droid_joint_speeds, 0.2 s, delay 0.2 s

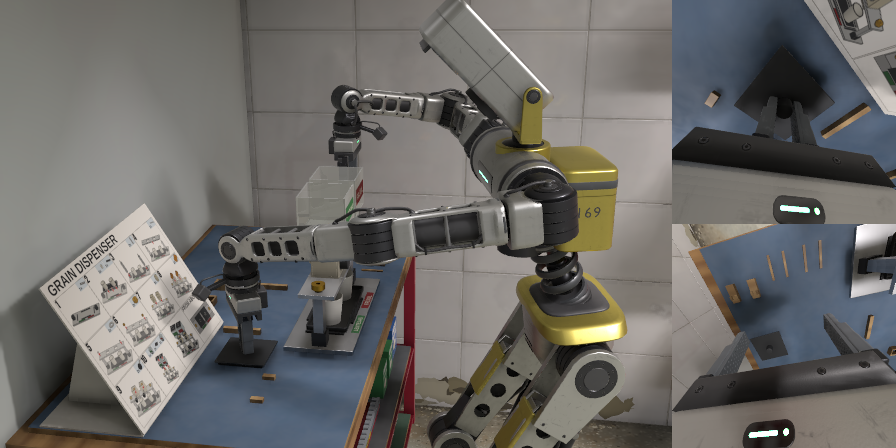R joints 127 89 -114 109 -85 101 35, 344 -440 978, 0 0 -100, 26 97 0, 104. L joints 84 1 -102 36 -84 78 -130, 586 60 819, 0 0 -100, 25 -97 0, 20. Torso joints 369. Base. Camera 482 1583 1628, -5 -94 -35, -100 6 -3

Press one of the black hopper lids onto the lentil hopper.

[0.00, 0.00, 0.00, 0.00, 0.00, 0.00, 0.00, 0.05, 0.39, 0.16, 0.12, 0.41, 0.10, 0.33, 0.23, 1.00, 0.000, 0.000, 0.000, 0.00]
